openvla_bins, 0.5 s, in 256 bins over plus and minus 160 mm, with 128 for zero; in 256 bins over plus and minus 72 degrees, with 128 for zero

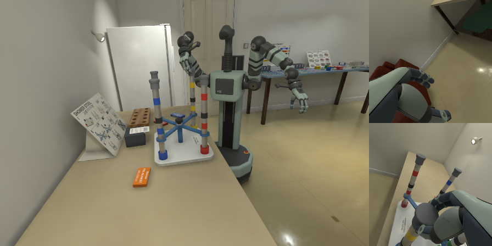R 37 -292 1008, 41 89 21, -38 37 -85, 28, tips 13 19 104, 20 61 106, 4 59 105, -9 36 47. L 624 -75 990, 6 91 40, -21 -38 90, 57, tips 13 -4 104, 20 -74 105, 5 -74 105, -8 -34 55. Base. Camera 521, -5 -92 -40

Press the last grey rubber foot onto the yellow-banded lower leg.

128 127 127 128 128 128 95 124 101 139 130 144 132 128 141 133 128 128 128 128 128 128 128 128 128 182 128 128 128 128 128 128 128 128 128 128 128 128 128 128 128
